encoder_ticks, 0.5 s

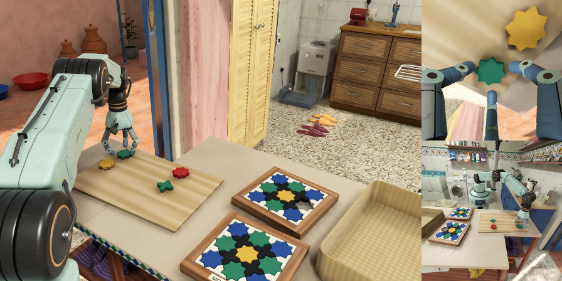R joints -28 65 42 -3 67 -58, 593 331 41, 0 1 -100, 5 100 1, 59, tips 0 -38 146, 32 19 146, -32 19 147. Torso joints 285. Base. Camera -229 -378 641, 80 37 -48, 42 -91 0
1727,2788,2525,2011,2807,1393,59,0,-38,146,32,19,146,-32,19,147,285,0,0,2048

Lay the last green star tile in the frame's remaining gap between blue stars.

1728,2801,2522,2011,2796,1391,59,0,-38,146,32,19,146,-32,19,147,285,0,0,2048
